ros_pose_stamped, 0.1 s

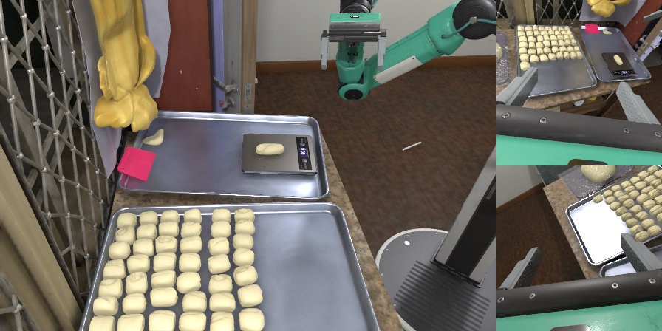R 409 -414 362, 74 43 -51, 44 -89 -12, 110. L 532 -3 404, 30 -87 -39, -94 -34 3, 110. Camera 1201 -83 764, -60 -47 -65, -63 78 2
right_pose: {position: {x: 0.4091, y: -0.4144, z: 0.3620}, orientation: {x: -0.852, y: -0.168, z: -0.469, w: 0.163}}
right_gripper: {position: 0.1100}
left_pose: {position: {x: 0.5320, y: -0.0032, z: 0.4036}, orientation: {x: 0.688, y: -0.473, z: 0.443, w: 0.327}}
left_gripper: {position: 0.1100}

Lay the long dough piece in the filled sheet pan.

right_pose: {position: {x: 0.4100, y: -0.4337, z: 0.3376}, orientation: {x: -0.880, y: -0.103, z: -0.444, w: 0.134}}
left_pose: {position: {x: 0.5323, y: -0.0031, z: 0.4036}, orientation: {x: 0.688, y: -0.473, z: 0.443, w: 0.327}}
